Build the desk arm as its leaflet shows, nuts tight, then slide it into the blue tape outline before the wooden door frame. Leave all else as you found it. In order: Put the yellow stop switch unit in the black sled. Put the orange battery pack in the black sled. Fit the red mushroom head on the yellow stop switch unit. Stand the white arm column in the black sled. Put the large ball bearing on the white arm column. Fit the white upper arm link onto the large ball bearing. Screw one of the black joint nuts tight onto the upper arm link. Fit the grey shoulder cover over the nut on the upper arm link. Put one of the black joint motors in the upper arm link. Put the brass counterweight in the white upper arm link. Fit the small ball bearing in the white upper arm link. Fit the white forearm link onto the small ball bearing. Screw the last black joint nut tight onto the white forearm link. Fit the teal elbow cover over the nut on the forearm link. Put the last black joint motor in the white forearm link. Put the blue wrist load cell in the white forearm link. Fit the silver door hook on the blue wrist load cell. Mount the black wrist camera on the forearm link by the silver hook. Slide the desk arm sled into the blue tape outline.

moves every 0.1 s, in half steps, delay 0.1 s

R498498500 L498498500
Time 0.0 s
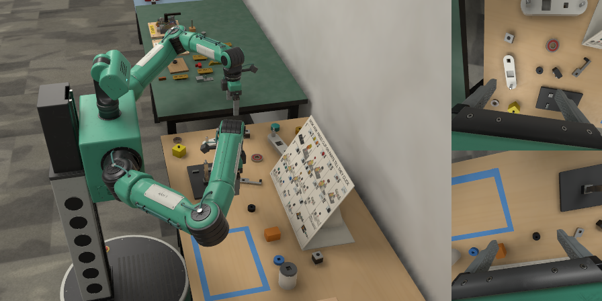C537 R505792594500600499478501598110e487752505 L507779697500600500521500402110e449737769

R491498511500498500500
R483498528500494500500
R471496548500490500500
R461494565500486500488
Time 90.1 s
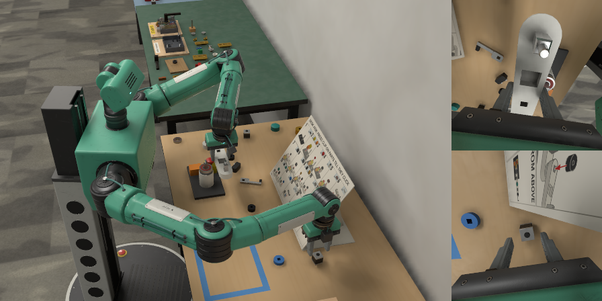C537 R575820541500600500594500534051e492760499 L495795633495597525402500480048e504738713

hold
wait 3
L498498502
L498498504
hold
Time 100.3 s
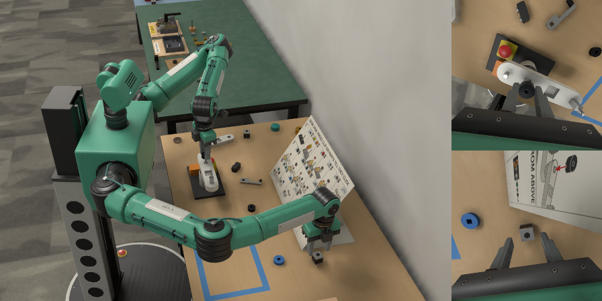C537 R575820541500600500594500534051e492761499 L480796638500600501545501411028e492729729

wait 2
L498498500
hold
L498502500
L500508502
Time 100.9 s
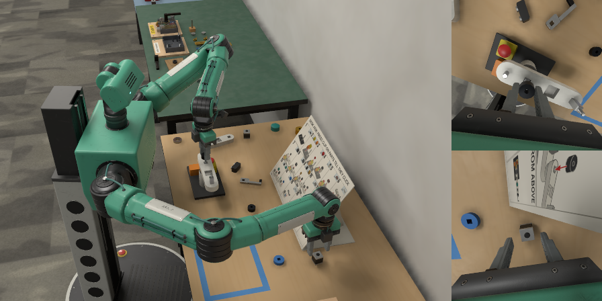C537 R575820541500600500594500534051e492761499 L480796638500600501545501411028e492730729

L502512502
L500512502
L498512500
L498512500
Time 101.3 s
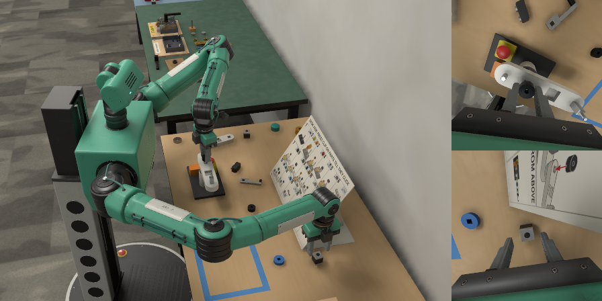C537 R575820541500600500594500534051e492761499 L481799638500600501545501411028e493731729

L498510500
hold
hold
hold
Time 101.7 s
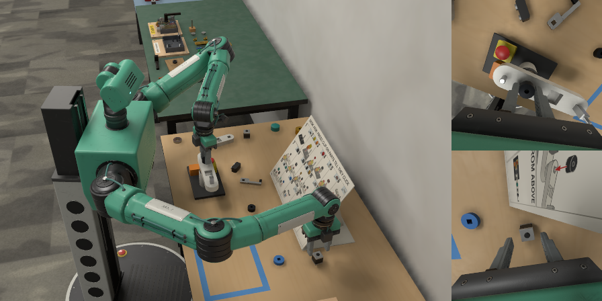C537 R575820541500600500594500534051e492761499 L481801638500600501545501411028e494732729

L498500500500500500500e500498500
L498504500500508500500e500498498
L498504500500544500500
L498504500500584502500
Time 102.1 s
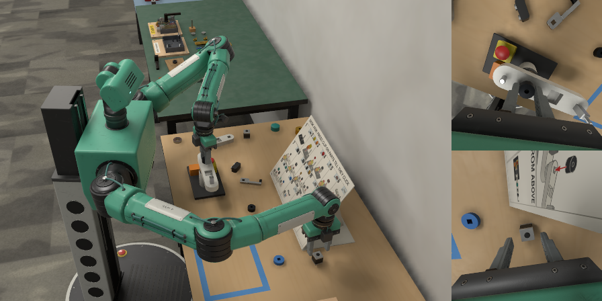C537 R575820541500600500594499534051e492761499 L481801638500600501539501408028e494732729

L498504500500602502500
L498504500500606502500
L498504500500608502500e512532499
L498504500500606502500
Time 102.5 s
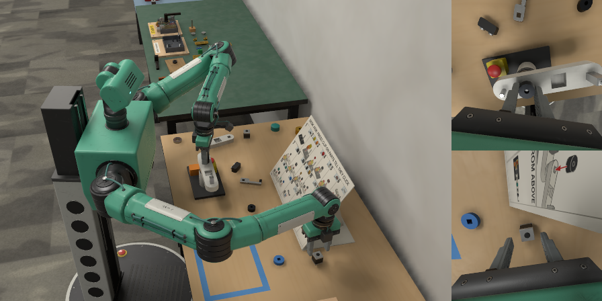C537 R575820541500600500594500534051e492761499 L481801638500600501464501407028e497739729

L498504500500606500500
L498504500500606500500
L498504500500608502500e510530499
L498504500500606502500
